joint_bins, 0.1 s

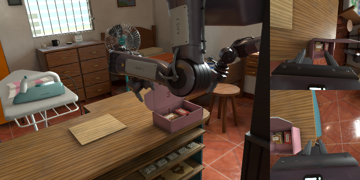R joints -30 29 -2 108 -36 -43 55, 341 -245 111, 34 17 -93, 0 -98 -18, 24. L joints -19 9 13 112 -79 -46 77, 361 154 200, 28 -47 -84, 0 -87 49, 66. Torso joints 928. Base. Camera -380 659 553, 80 -48 -35, -54 -84 -9

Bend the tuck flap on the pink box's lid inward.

128 128 128 128 128 128 128 56 140 153 115 129 127 157 155 78 128 128 128 128
